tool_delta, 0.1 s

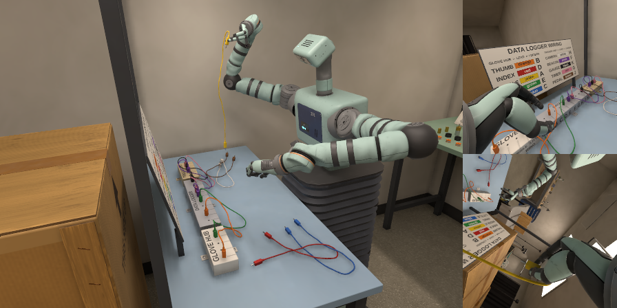R -15 74 1336, -87 24 -42, 42 -7 -91, 0, tips 14 32 104, 14 50 105, 6 38 53. L 57 477 904, -20 77 60, 98 21 5, 17, tips 13 -19 104, 12 -60 105, 5 -36 63. Base. Camera 1535, -2 40 92, 100 5 0

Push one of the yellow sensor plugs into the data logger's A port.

R519540496485504496500t502517493i503484493m500500500 L500500500t500500500i500500500m500500500 B500500500
